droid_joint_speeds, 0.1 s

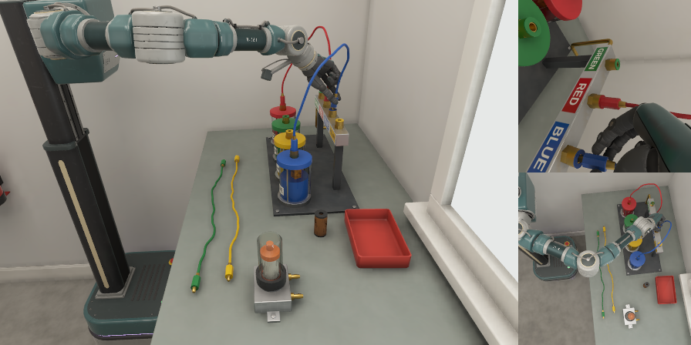R joints 92 35 -100 71 88 -35 -52, 756 -126 1040, 60 -26 -76, 26 96 -12, 13, tips 15 31 124, 24 60 126, 6 59 125, -10 40 66, -21 39 59. Torso joints 753. Base. Camera 539 -1080 1356, 0 87 -49, 100 -2 -5

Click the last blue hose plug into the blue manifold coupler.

[0.00, 0.00, 0.00, 0.00, 0.01, 0.00, -0.01, 0.88, 0.000, 0.000, 0.000, 0.000, 0.000, 0.000, 0.000, 0.000, 0.000, 0.000, 0.000, 0.000, 0.000, 0.000, 0.000, 0.000, 0.000, 0.000, 0.00]
